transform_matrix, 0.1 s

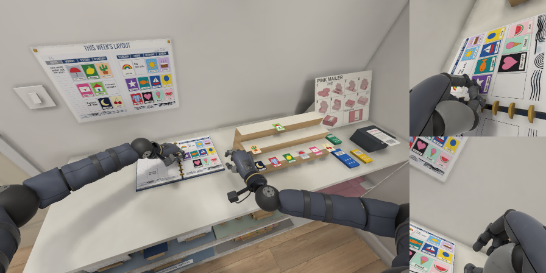R 531 -169 100, 68 24 -69, 71 1 71, 10, tips 15 29 124, 15 64 126, 6 44 74, -10 40 66, -21 39 60. L 615 54 20, 4 -4 -100, -73 68 -6, 0, tips 33 -78 94, 28 -102 124, 6 -41 64, -10 -37 59, -22 -38 54. Base. Head -9 42. Camera 129 -12 606, 74 -12 -67, -15 -99 0
right matrix: -0.173 0.709 0.683 0.531 0.971 0.008 0.238 -0.169 0.163 0.705 -0.690 0.100; gripper: 0.010; thumb: 0.015 0.029 0.124; index: 0.015 0.064 0.126; middle: 0.006 0.044 0.074; ring: -0.010 0.040 0.066; little: -0.021 0.039 0.060
left matrix: -0.681 -0.731 0.043 0.615 -0.732 0.680 -0.043 0.054 0.002 -0.061 -0.998 0.020; gripper: 0.000; thumb: 0.033 -0.078 0.094; index: 0.028 -0.102 0.124; middle: 0.006 -0.041 0.064; ring: -0.010 -0.037 0.059; little: -0.022 -0.038 0.054
base: 0.000 0.000 0.000
head: -0.155 0.735

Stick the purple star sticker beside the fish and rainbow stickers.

right matrix: -0.163 0.719 0.675 0.514 0.978 0.026 0.208 -0.220 0.133 0.694 -0.708 0.105; thumb: 0.015 0.029 0.125; index: 0.015 0.065 0.125
left matrix: -0.681 -0.732 0.025 0.615 -0.732 0.681 -0.023 0.050 0.000 -0.034 -0.999 0.018; thumb: 0.032 -0.078 0.095; index: 0.029 -0.110 0.121; little: -0.022 -0.038 0.055
